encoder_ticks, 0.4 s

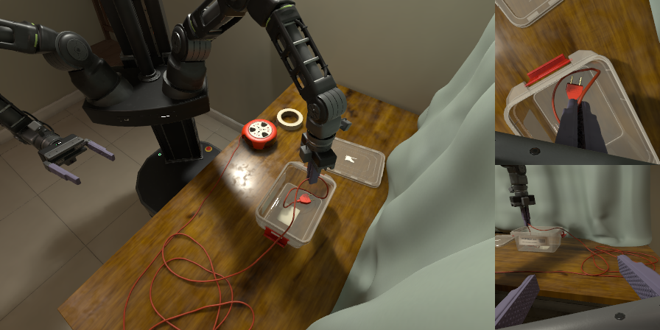R joints 28 33 -15 141 87 75 -19, 409 -127 158, 57 81 -12, 81 -54 23, 110. L joints 28 31 -5 80 -19 53 74, 527 520 132, 10 7 -99, 99 11 10, 4. Torso joints 537. Camera 895 267 742, -59 9 -80, 15 99 0
2361,2427,1883,3653,3036,2904,1827,110,2364,2400,1995,2962,1836,2646,2884,4,537

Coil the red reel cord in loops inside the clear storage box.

2361,2426,1882,3653,3036,2904,1827,110,2329,2512,1973,2948,1857,2637,3127,0,537
